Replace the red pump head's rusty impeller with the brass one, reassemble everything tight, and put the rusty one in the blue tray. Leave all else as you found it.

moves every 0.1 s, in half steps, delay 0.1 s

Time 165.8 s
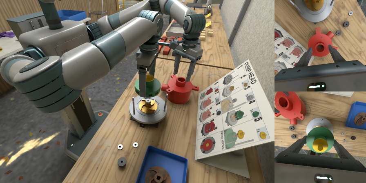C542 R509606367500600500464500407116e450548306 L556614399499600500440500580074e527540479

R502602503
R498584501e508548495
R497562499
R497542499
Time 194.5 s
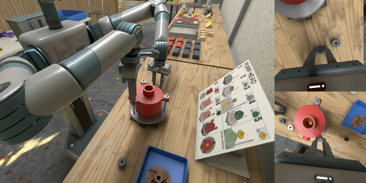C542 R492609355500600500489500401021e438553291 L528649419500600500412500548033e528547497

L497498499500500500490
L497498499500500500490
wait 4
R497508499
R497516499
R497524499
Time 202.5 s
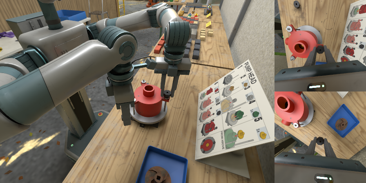C542 R487602322500600500519500402032e418555278 L530610360500600500598500478032e525548445

L498502501500648500500e503520491
L498502501500648500500
L498502501500646500500
L497502502500646500500e503522493
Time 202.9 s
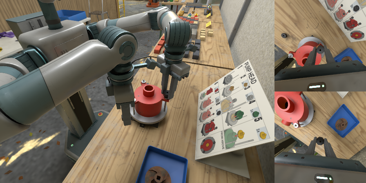C542 R487602322500600500519500402032e418555278 L530610360500600500548500412032e526552445

L497502502500646500500
L497502502500646500500e501518494
L497502502500632500500
L497502502500590500500
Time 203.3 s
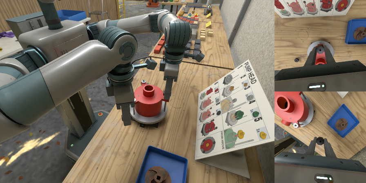C542 R487602322500600500519500402032e418555278 L530610360500600500466500406032e526555444

L498502504500538500513
L498502504500478500500
L498500504499430498500e497482502
L498498501499392498500e491462501
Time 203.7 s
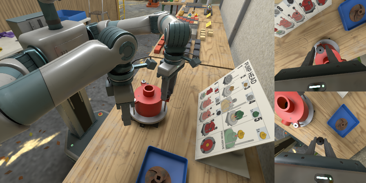C542 R487602322500600500519500402032e418555278 L530611360500600500437500422045e526556444

L499496503499372498500e489456502
L499496503500360500500
L499496503498356501500e493478497
L498498501498356501500
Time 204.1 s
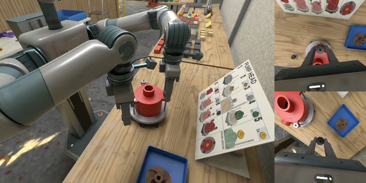C542 R487602322500600500519500402032e418555278 L530610360501600500500500400045e525550445

L499498503500356500500e492480495
L498498504500360500500
L498496504500362500500
L498498504500364500500
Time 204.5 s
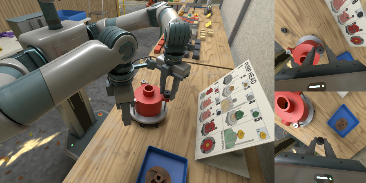C542 R487602322500600500519500402032e418555278 L530610360500600500575500434045e524546445

L499498503500360500500
L499498503500358500500
L499496503500356500500e491480497
L498496504500354500500
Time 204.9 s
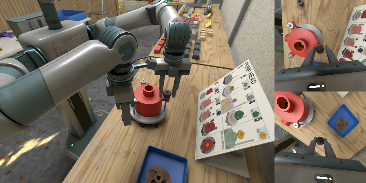C542 R487602322500600500519500402032e418555278 L530610360500600500600500509045e523544445

L498496504500352500500e487472494
L498498504500350500500
L499498503500348500500e486472493
L499498503500348500500
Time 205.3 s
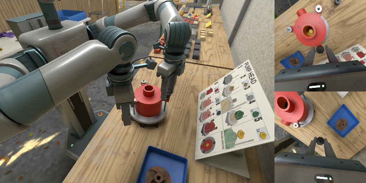C542 R487602322500600500519500402032e418555278 L530610360500600500558500581045e521539445

L499496503499348498500e482468490
R499498503 L499498503499348498500
L497496502499348498500e478466488
L499496503500370500500
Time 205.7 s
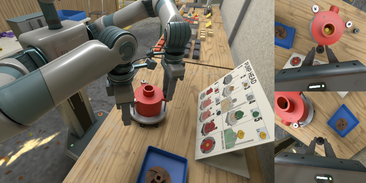C542 R487602322500600500519500402032e418555278 L530610360500600500474500596045e518533444

L499496503500416500500
L499498503498462501460
L498500504498488501460
L499500503500498500463
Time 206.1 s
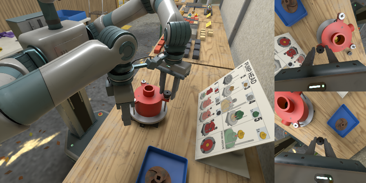C542 R487602322500600500519500402032e418555278 L530610360500600500425500566037e516529443

hold
hold
hold
L499500503500546500500e507514500
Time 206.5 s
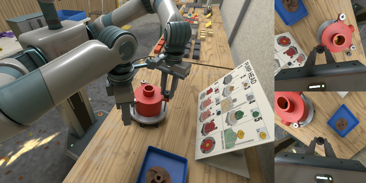C542 R487602322500600500519500402032e418555278 L530610360500600500424500565032e516529443

L499500503500594500500
L499500503498628501500e519534504
L499500503498638501500
L499500503498642501500
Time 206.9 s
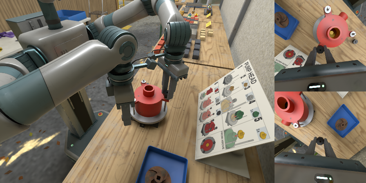C542 R487602322500600500519500402032e418555278 L530610360500600500466500594032e517532444

L499500503500644500500e518538502
L499500503500644500500
L499500503500642500500
L499498503500642500500e513534499
